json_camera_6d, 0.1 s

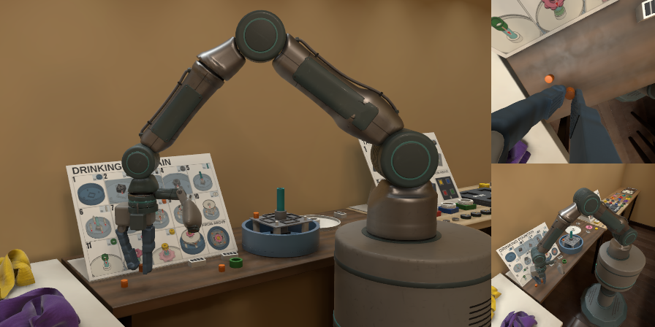R -232 239 1265, 0 99 15, 99 2 -13, 14. Base. Camera 470, -1 -99 -14
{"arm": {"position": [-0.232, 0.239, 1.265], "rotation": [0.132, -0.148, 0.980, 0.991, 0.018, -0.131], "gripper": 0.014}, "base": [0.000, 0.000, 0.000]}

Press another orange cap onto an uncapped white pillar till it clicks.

{"arm": {"position": [-0.192, 0.218, 1.293], "rotation": [0.139, -0.150, 0.979, 0.990, 0.014, -0.139], "gripper": 0.000}, "base": [0.000, 0.000, 0.000]}
